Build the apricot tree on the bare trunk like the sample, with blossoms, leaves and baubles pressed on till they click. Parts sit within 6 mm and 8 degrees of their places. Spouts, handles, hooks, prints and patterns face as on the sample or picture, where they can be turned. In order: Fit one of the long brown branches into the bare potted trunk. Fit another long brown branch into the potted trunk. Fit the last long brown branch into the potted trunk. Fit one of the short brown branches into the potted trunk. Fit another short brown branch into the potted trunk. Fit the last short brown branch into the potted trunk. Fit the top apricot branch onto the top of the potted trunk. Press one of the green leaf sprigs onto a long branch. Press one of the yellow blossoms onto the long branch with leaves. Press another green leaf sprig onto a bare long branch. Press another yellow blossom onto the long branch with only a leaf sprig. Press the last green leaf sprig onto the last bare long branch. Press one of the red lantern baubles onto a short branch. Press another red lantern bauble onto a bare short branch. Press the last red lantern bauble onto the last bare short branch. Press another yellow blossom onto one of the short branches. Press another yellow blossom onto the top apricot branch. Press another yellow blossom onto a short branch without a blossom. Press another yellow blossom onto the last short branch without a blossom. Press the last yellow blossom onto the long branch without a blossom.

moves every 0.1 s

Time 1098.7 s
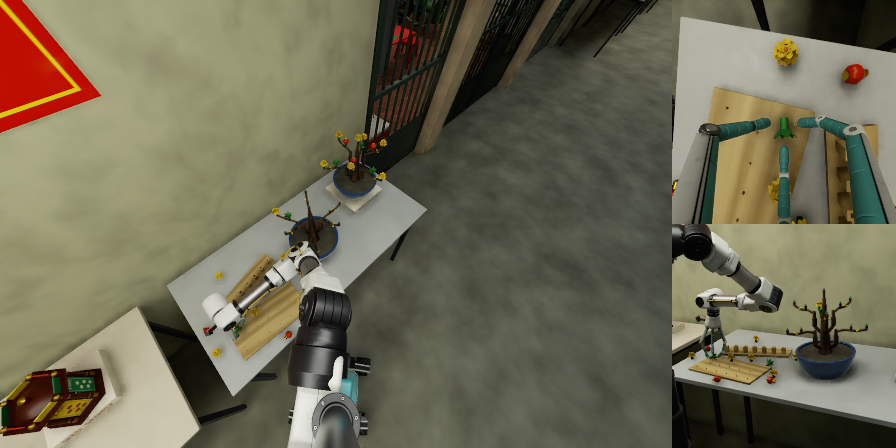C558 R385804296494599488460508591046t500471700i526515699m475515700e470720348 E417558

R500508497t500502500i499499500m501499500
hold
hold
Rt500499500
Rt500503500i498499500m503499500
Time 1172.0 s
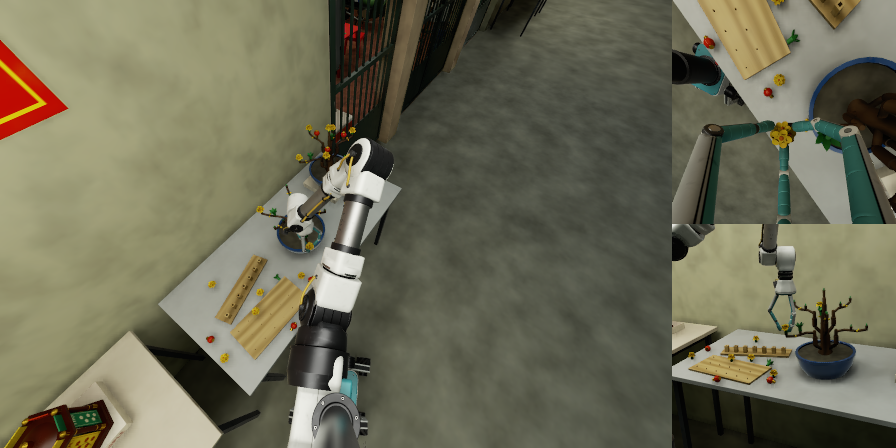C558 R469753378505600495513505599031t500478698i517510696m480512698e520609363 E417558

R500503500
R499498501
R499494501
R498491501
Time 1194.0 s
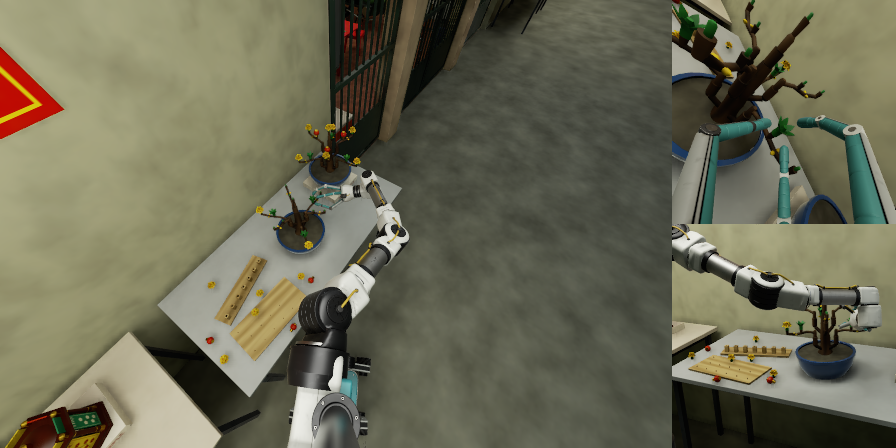C559 R475749443406534508497470595046t500471699i526515699m475515699e549691349 E417558

R498480498484507476500
R490482499481510471500
R487485499481512469500
R486487498481514468500
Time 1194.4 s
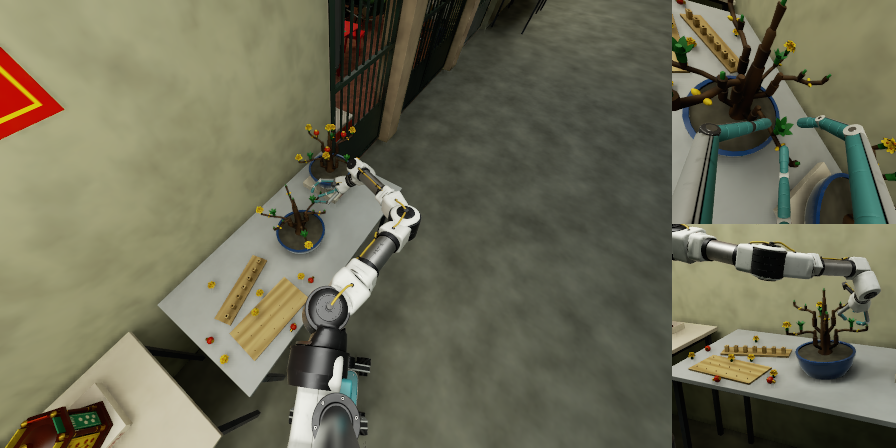C559 R475745443422562507500490599046t500471699i526515699m475515699e554669353 E417558

R486488498482516468500t500498500i501500500m499500500
R485490498484518467500
R485491499486519467500
R484491499488520467500
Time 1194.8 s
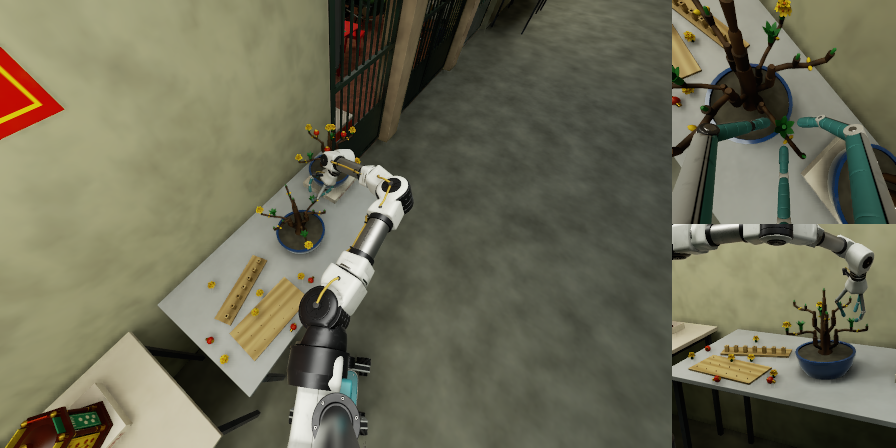C559 R472743444456590504522506597048t500469699i526515699m474515699e544644361 E417558

R484492499490521468500
R485493499493520470500
R488493499495517474500
R491494499497514480500
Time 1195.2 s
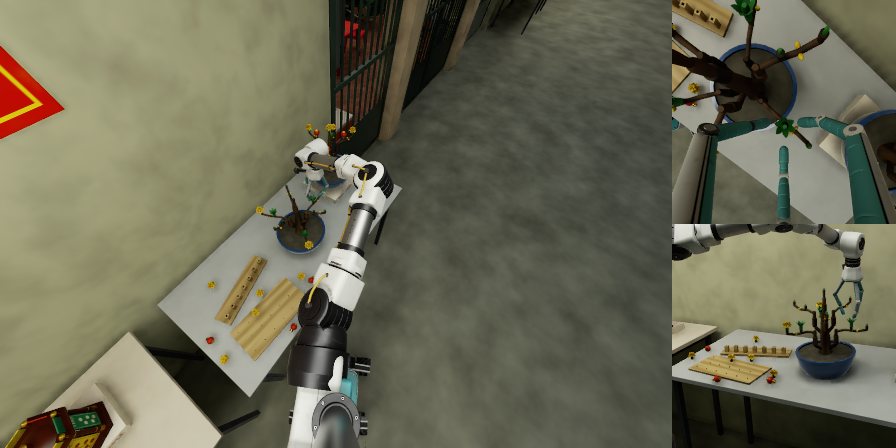C559 R471742443486599501542505591048t500469699i526515699m474515699e528636368 E417558

R493494499498510485500
R496496498499506491500
hold
hold
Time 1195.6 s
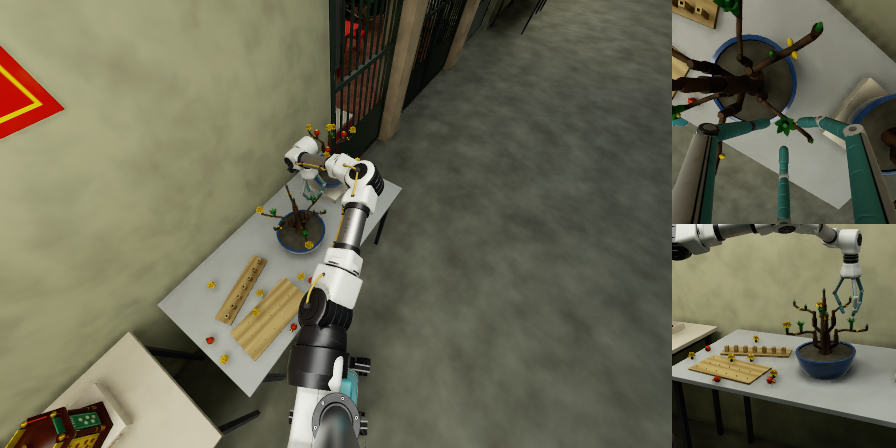C559 R470741443500600500550500586048t500469699i526515699m474515699e522638370 E417558

hold
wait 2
R501498499
hold
hold
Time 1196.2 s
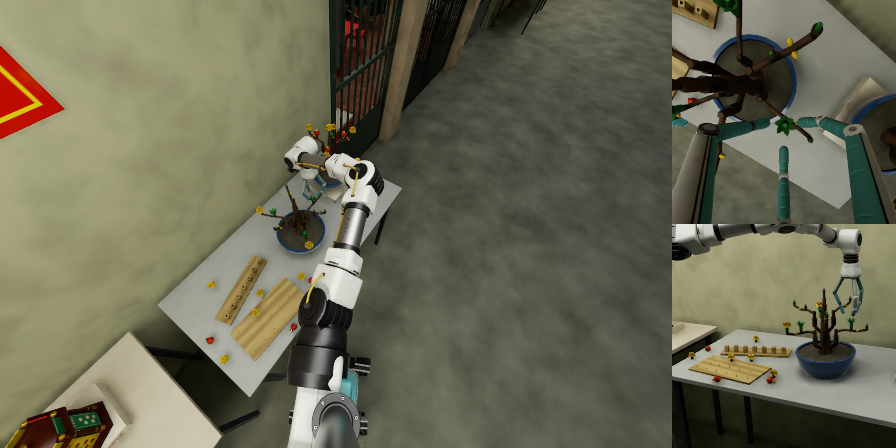C559 R470741443500600500550500586048t500469699i526515699m474515699e521638370 E417558

R501506500
R501514501
R501522501500501500500
R501524500
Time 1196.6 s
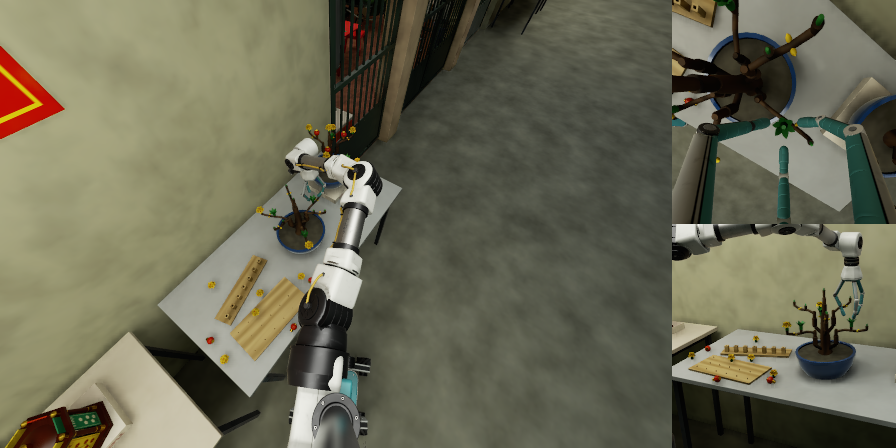C559 R470744444500600500550500586048t500469699i526515699m474515699e520639371 E417558

R501522499
R501519498t500502500i498499500m502499500
R501513498t500503500i496498499m504498499
R501509498t500507499i490494498m510495498
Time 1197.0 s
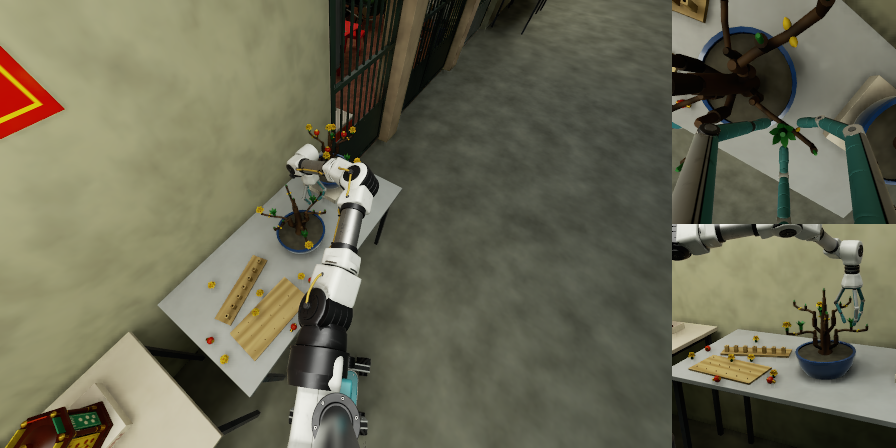C559 R470752444500600500551500586045t500471699i525514699m475514699e518641372 E417558

Rt500501500i498499500m501499500
Ri502502501m497502501
Rt500497501
Rt500502501i498499501m502499501
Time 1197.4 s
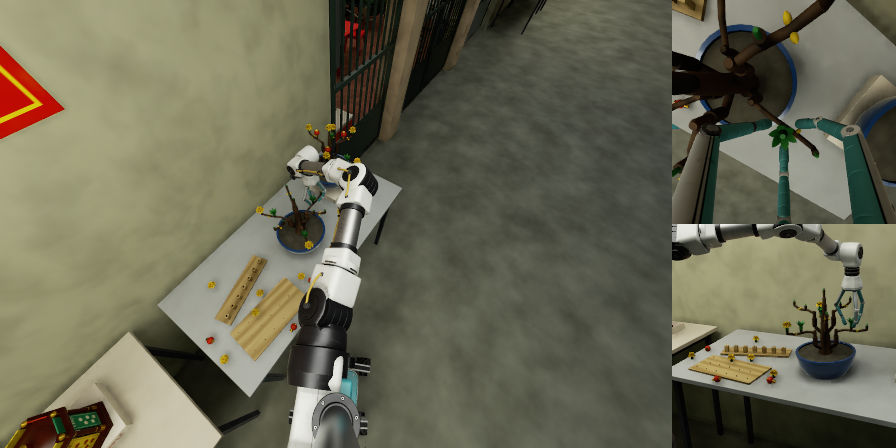C559 R470754444500600500551500586042t500472699i523514699m476514699e517642372 E417558

Rt500508500i491495500m509495500
Rt500512500i490494500m510494500
Rt500513500i489493500m511494500
Rt500510500i496497500m504498500
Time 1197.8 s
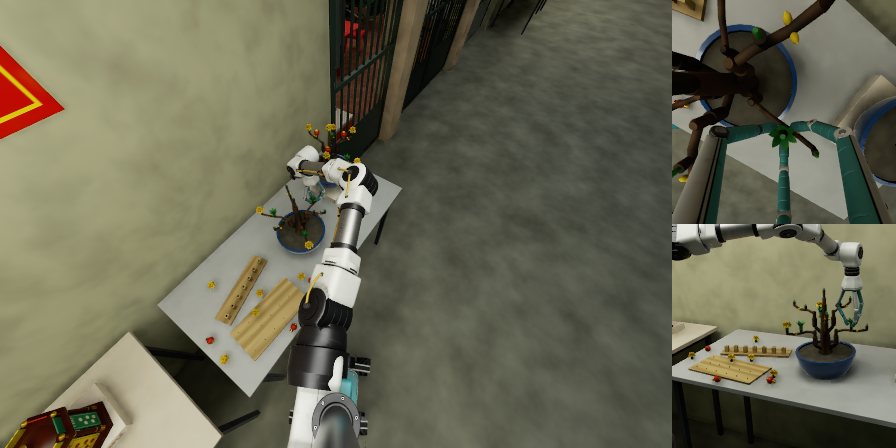C559 R470754444500600500551500586019t500484700i513508700m486508700e517642372 E417558

Rt500505500i495497500m504497500
Rt500502499i497498499m503498499
Rt500506497i491495496m509495496
Rt500511495i486492493m514492494
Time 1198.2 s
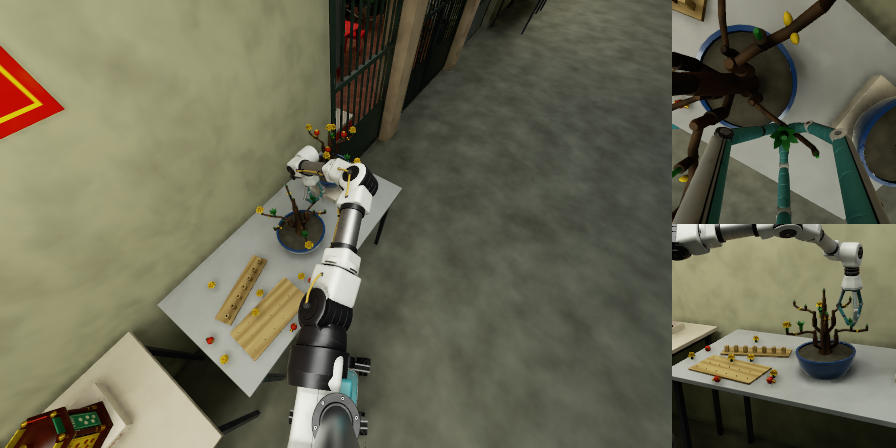C559 R470754444500600500551500586013t500487700i510506700m489506700e517642372 E417558

Rt500512495i486492493
Ri486492494
hold
Ri487491495
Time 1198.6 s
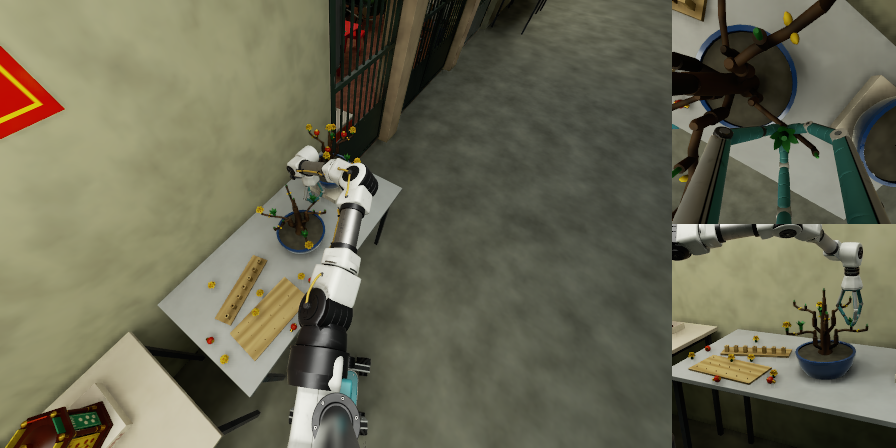C559 R470754444500600500551500586009t500489698i509506699m490506698e517642372 E417558

hold
hold
R501502499t500515495i481488491m518489492
R501505499t500516494i480487490m519488491
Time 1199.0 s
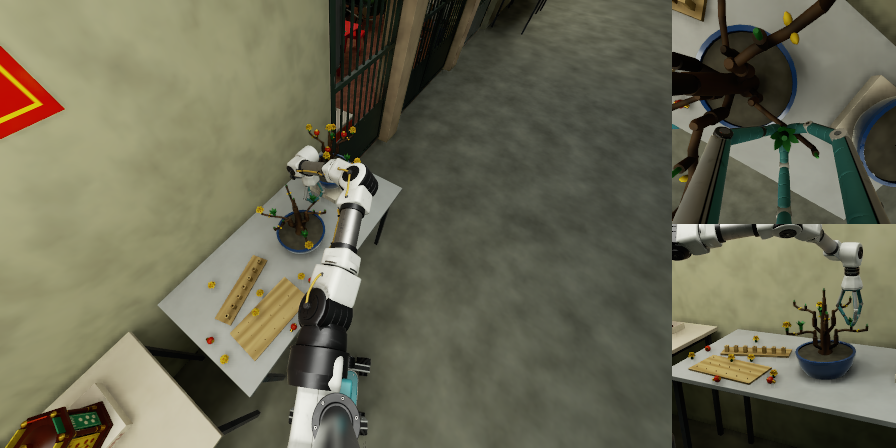C559 R470754444500600500551500586009t500489698i509505699m491506698e517642372 E417558

R501507499m519488491
R501508500t500514496i484489493m515491494
R501510500t500516495i482488492m517489493
R501512500t500518493i480486490m519488491
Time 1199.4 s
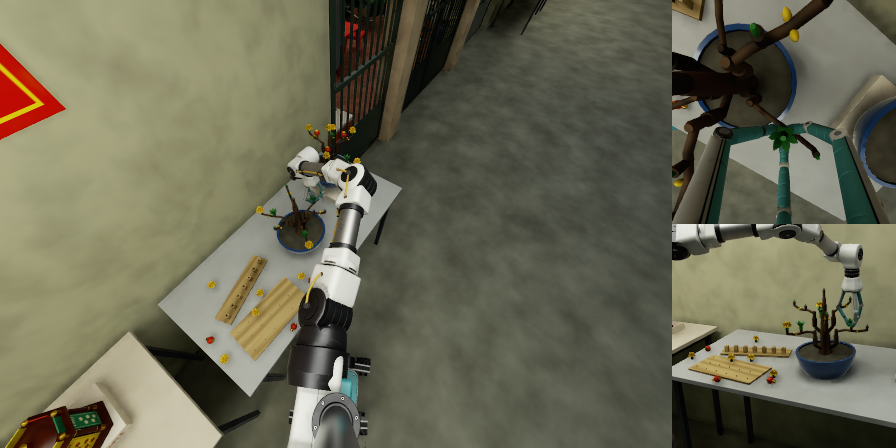C558 R470755445500600500551500586008t500488698i508505698m492505698e516643373 E417558

R501510499t500519492i479485489m520487490
Rt500519493i480485490
Rm519487491
hold
Ri481484490
hold
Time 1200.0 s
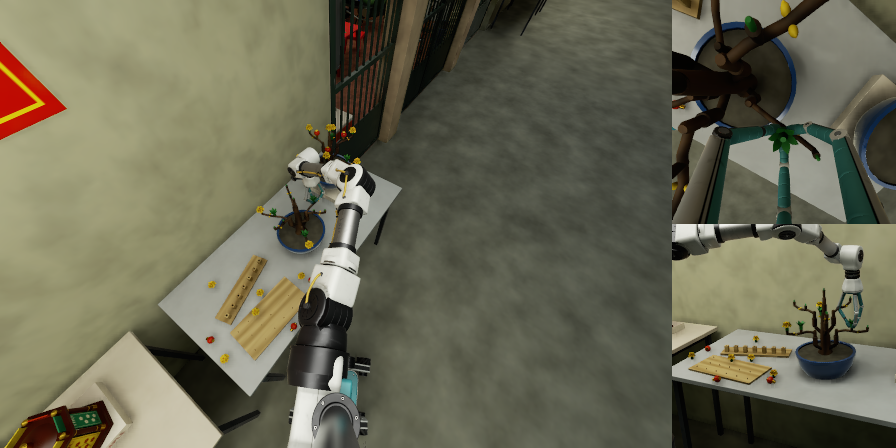C558 R470757446499600500551500586007t500488698i507505698m492505697e516644374 E417558

R500503498
R499497497
R499494497i482483491m518486492
R499494497
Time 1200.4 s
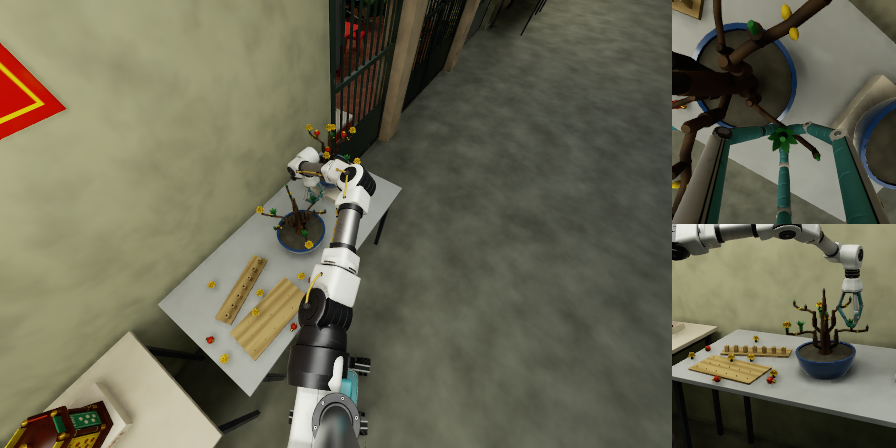C558 R470756446500600500551500586007t500488698i507504698m492505697e516643374 E417558

R500495497
R500495497t500517494i486485492m514488493
Rt500514495i490488494m510491495
hold
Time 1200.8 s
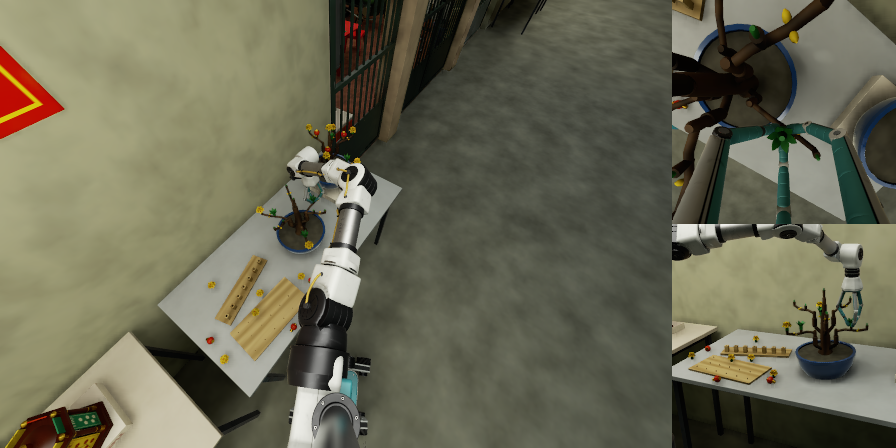C559 R470755444500600500551500586008t500487699i508504698m492504698e517642372 E417558

Rt500516494
Ri489487494
hold
R501500499
R501502499t500512496i492490496m508493497
Rt500504499i497497499m503498499
